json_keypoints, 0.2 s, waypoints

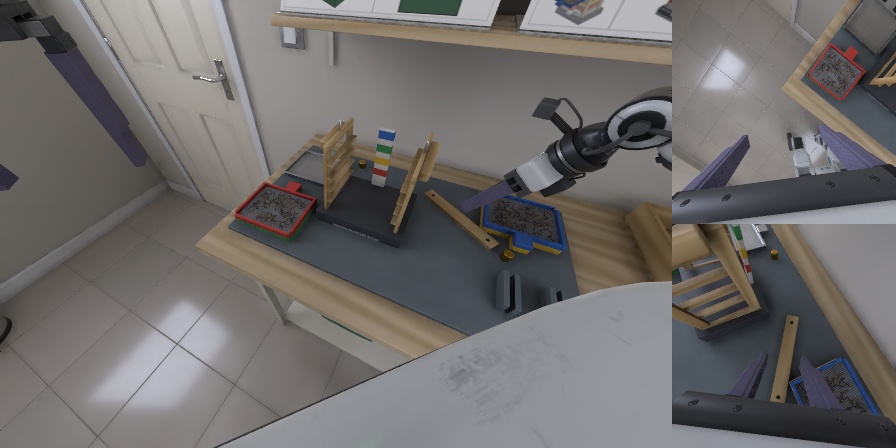R 390 -458 96, 44 10 -89, 21 -98 -1, 58. L 468 199 294, 0 0 -100, 0 -100 0, 128. Base. Camera 143 -26 453, 61 -22 -76, -33 -94 0
{"right": {"points": [337.0, -470.7, 203.3, 381.1, -420.0, 96.4, 397.9, -496.6, 95.8]}, "left": {"points": [467.7, 199.4, 413.8, 467.8, 125.4, 293.8, 467.8, 273.4, 293.8]}, "base": [0.0, 0.0, 0.000]}

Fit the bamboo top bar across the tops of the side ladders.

{"right": {"points": [345.6, -472.3, 191.6, 389.9, -425.1, 83.2, 401.9, -502.7, 82.8]}, "left": {"points": [467.6, 199.8, 413.4, 467.7, 125.7, 293.5, 467.6, 273.7, 293.4]}}
